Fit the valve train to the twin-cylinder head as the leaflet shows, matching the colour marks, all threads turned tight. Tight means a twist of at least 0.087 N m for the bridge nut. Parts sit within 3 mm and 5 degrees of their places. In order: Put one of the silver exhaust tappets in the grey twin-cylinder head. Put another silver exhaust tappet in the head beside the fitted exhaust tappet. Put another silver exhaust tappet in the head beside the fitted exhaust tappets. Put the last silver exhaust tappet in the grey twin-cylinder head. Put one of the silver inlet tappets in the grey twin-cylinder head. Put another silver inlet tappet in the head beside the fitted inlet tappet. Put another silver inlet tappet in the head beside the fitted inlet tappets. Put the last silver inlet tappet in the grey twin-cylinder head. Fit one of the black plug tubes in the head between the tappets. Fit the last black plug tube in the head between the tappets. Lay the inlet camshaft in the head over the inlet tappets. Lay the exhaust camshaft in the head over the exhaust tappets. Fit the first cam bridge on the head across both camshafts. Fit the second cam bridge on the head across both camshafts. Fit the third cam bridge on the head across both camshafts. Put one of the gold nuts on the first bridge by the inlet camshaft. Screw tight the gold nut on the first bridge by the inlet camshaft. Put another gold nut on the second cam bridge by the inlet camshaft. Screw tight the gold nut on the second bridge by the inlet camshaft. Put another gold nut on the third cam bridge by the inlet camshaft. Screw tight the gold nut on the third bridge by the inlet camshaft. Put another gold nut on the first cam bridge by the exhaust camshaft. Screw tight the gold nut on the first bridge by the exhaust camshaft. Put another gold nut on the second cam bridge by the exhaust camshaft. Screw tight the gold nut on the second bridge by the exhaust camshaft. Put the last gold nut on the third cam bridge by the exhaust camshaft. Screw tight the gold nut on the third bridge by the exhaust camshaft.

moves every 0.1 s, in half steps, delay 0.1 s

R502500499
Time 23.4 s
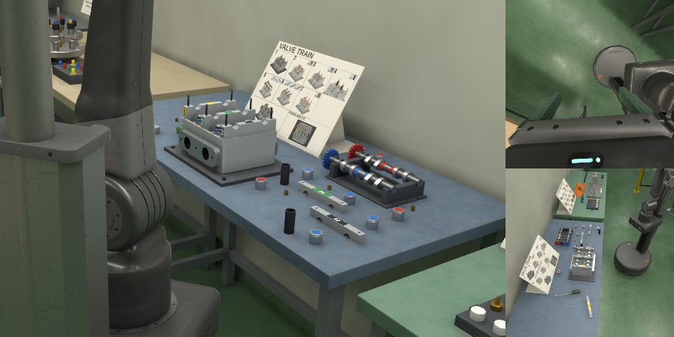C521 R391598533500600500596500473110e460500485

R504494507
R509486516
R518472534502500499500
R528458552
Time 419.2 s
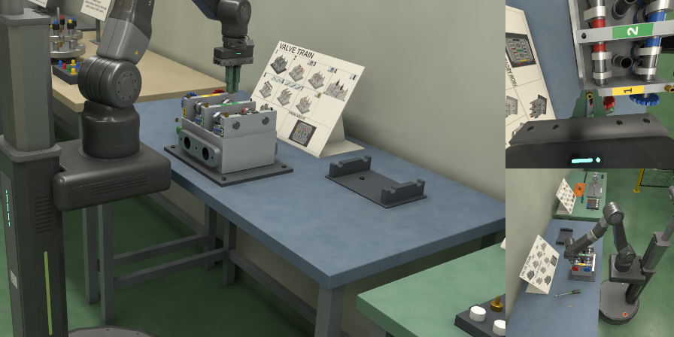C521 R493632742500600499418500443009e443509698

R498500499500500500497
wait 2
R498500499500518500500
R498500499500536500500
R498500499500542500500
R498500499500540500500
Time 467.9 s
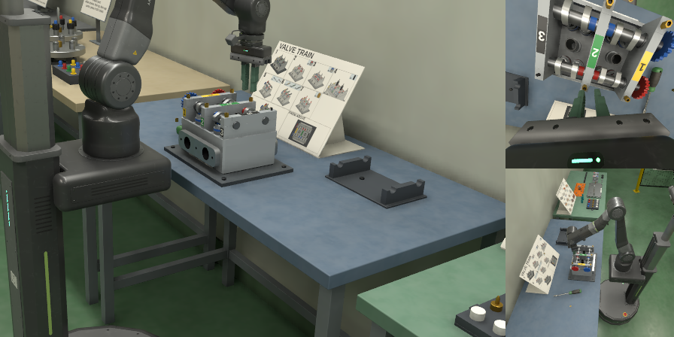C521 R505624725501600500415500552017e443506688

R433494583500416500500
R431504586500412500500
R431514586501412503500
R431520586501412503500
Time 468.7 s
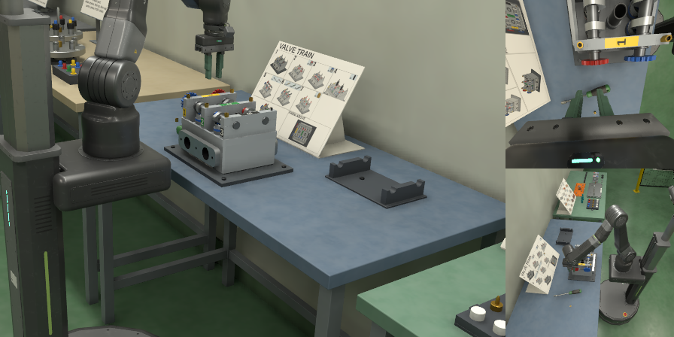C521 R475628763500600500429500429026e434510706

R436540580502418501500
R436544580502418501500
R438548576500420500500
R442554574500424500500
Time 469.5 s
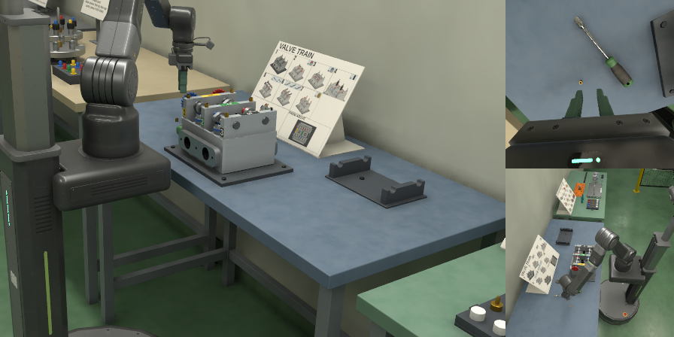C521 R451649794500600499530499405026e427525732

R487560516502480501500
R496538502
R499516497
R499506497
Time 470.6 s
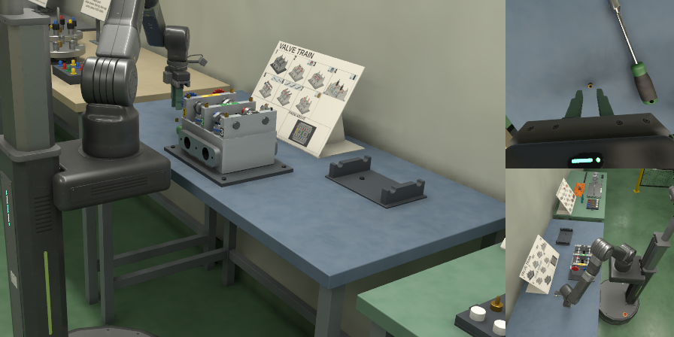C521 R447663799500600500547500412026e426534742

hold
hold
R502510497
R502524497500502500500
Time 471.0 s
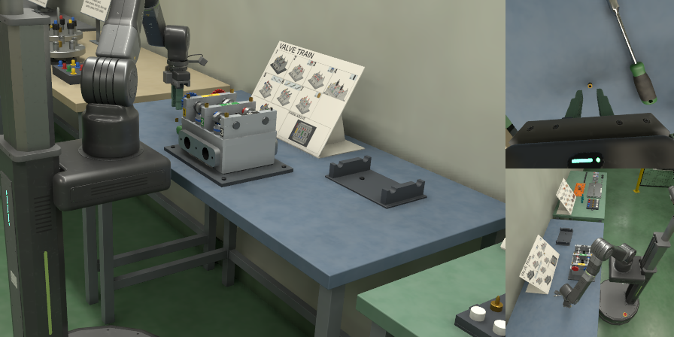C521 R447664799500600500547500411026e426535742

R502538497
R502542497501502498500
R501536496
R499524497
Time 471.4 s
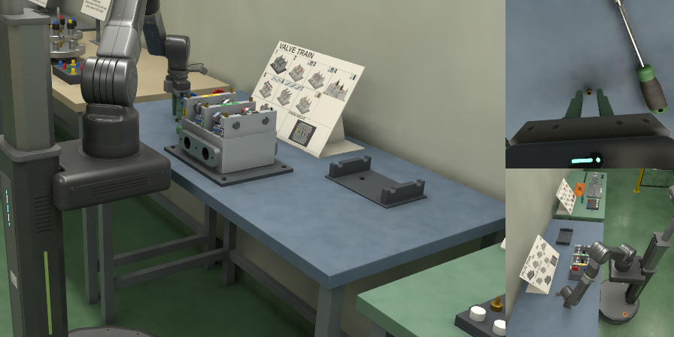C521 R448672798500600500545500411026e426539747

R499512497
hold
R499498497
R499498497500500500481
hold
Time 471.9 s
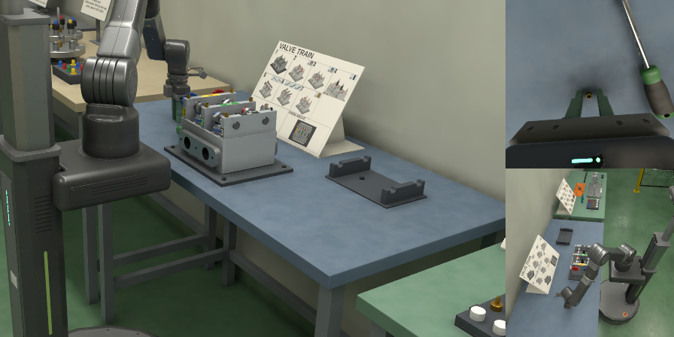C521 R448674798500600500545500411026e426541748

hold
hold
hold
hold
hold
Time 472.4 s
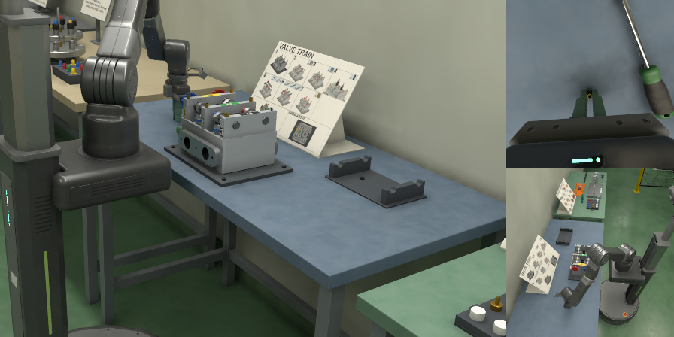C521 R448674798500600500545500411009e426541748

R499498497500500500497
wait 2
R501484498
R505466496500496500500
R522448485500484500500
R544436474500468500500
R566432462500454500500
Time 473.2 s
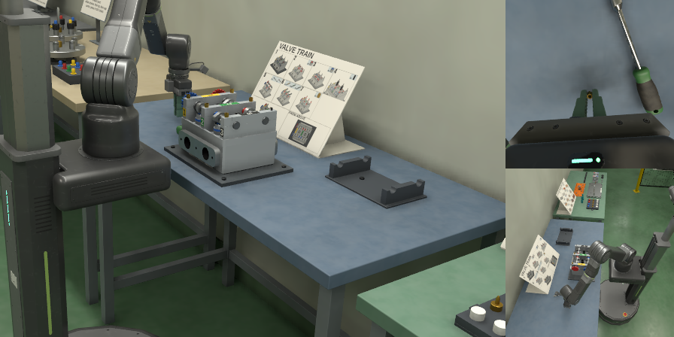C521 R450668797500600500550500413009e427537744

R577436452500444500500
R581442443500438500500
R582446441500434500500
R579450437500432500500
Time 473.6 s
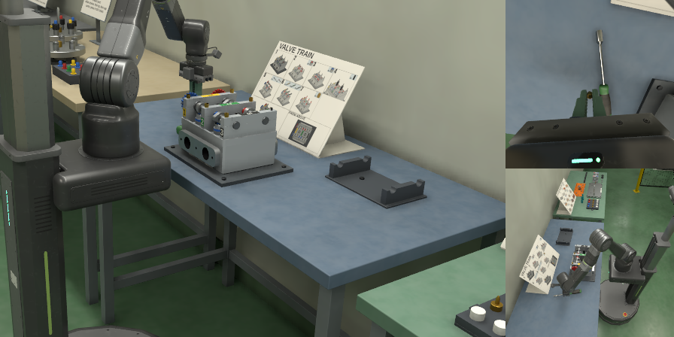C521 R467653786500600500583500445009e437525730

R579452435500430500500
R578454429498428499500
R576456425499428497500
R572458420501428498500
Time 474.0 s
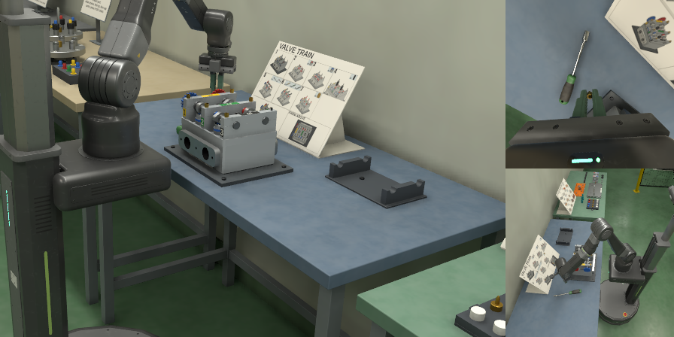C521 R483644774499600500599501487009e443520721

R568458418500426500500
R564460413498426499500
R563462412498426499500
R558464409498426499500
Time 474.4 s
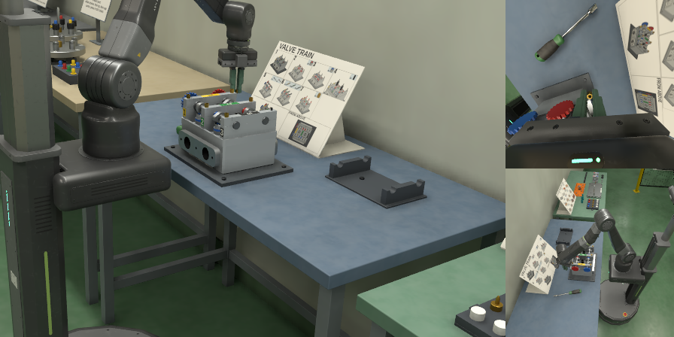C521 R499635754500600500588500547009e449514706

R553466405500424500500
R548468402500424500500
R544470400498426499500
R541472398499426497500
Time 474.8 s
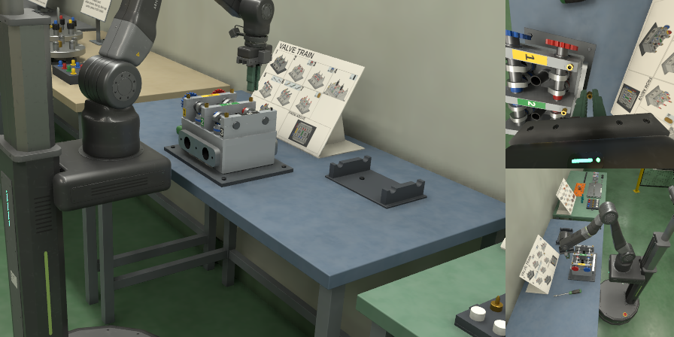C521 R510628737499600500556500583009e450511697

R538476395500426500500
R533482395500428500500
R528488399498430499500
R520498415498442499500
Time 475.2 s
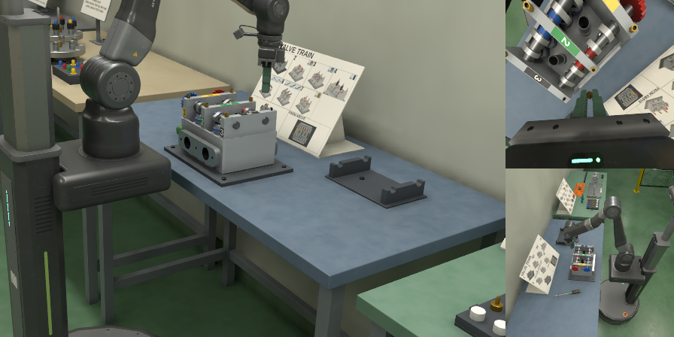C521 R518623714499600501505500600009e451508687

R513510437498458499500
R506518466500478500500
R500520488500492500500
R498516499
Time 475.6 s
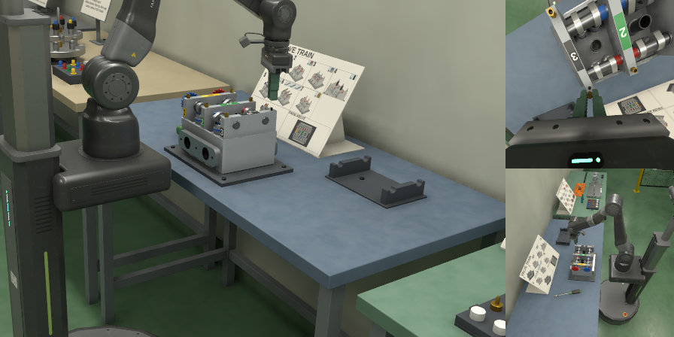C521 R522626700499600500472499596009e453508682

R497508501498500499500
R498502499
hold
hold
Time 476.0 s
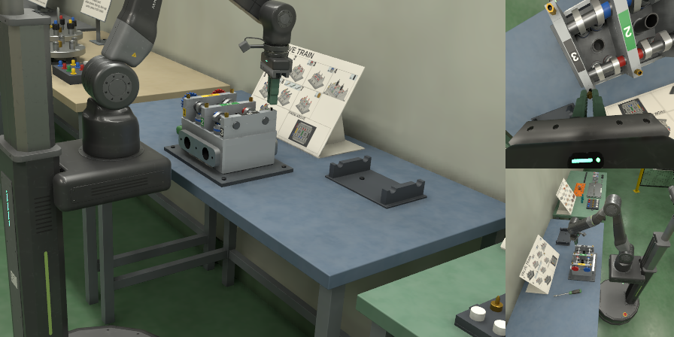C521 R522627700500600500472500596009e454508683

hold
hold
hold
R496500502
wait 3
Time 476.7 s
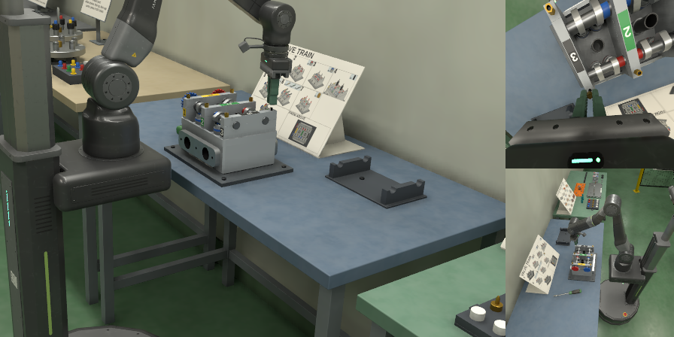C521 R522628701500600500472500596009e454508683

R500504500500496500500
R500508500500492500500
R500510500
R497508501
R496506499
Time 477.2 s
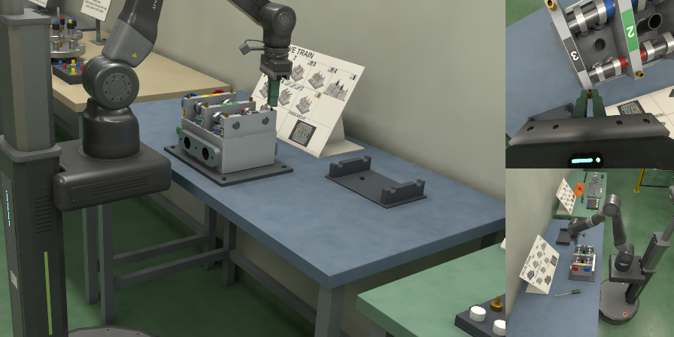C521 R522629701500600500469500595009e455509684

R497506498
R498504499
hold
hold
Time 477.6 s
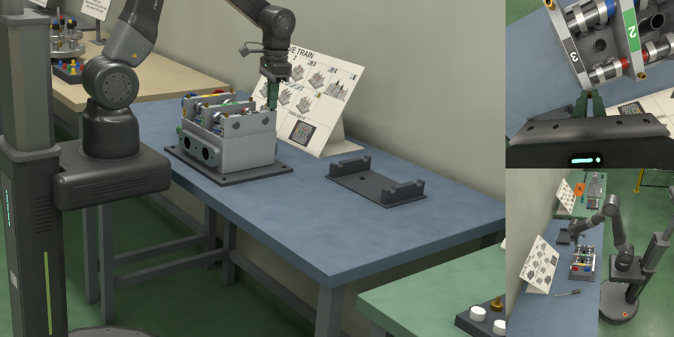C521 R522630701500600500469500595009e456509684

R500500500501548498500
R500500500501596498500
R500500500500614500500
R500500500500616500500
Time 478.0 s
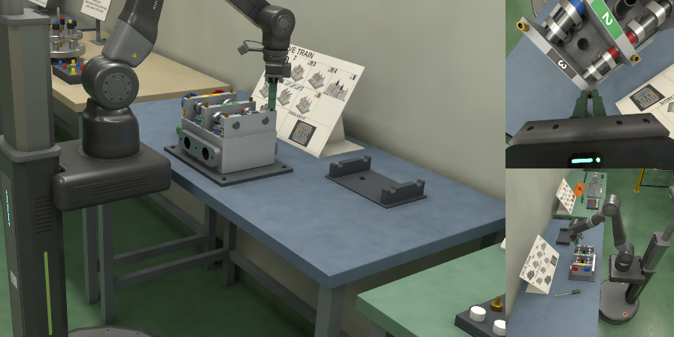C521 R522630701500600500513500599009e456509684

R500500500500616500500
R500500500500616500500
R498500499500616500500
R498500499498616499500
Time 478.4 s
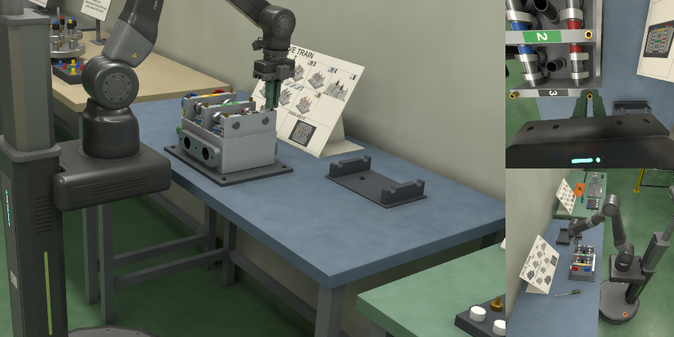C521 R522630701500600500584500554009e456509684

R498500499498616499500
R498500499500616500500
R498500499500616500500
R498500499500616500500
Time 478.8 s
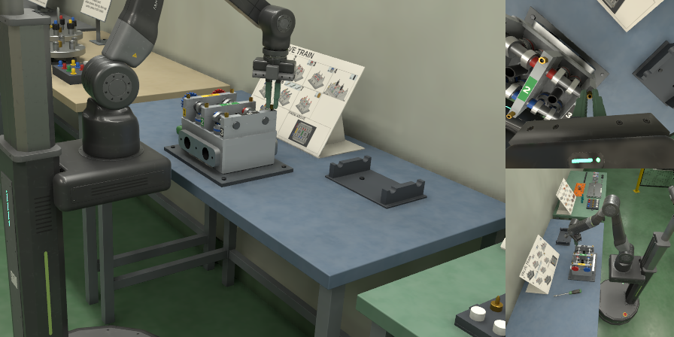C521 R522630701500600500596500471009e456509684

R498500499500616500500
R498500499500618500500
R498500499500618500500
R497500501500616500500
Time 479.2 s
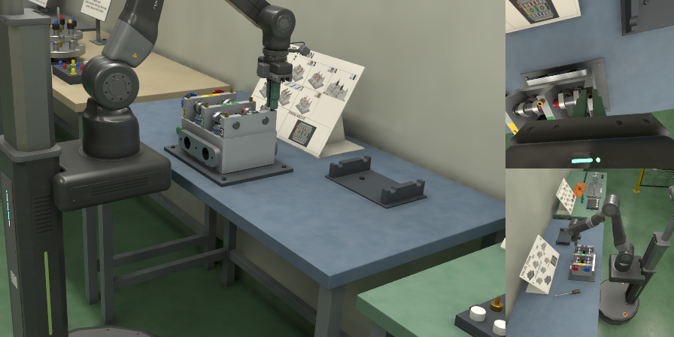C521 R522631701500600500539500408009e456509684

R497500501500616500500
R497500501500616500500
R497500501500616500500
R497500501500616500500
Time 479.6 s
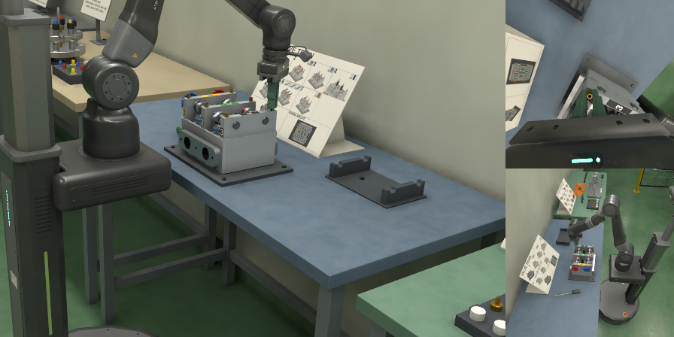C521 R522631701500600500455500411009e456509684

R497500501500616500500
R497500501500616500500
R497500501501616498500
R497500501500608500508
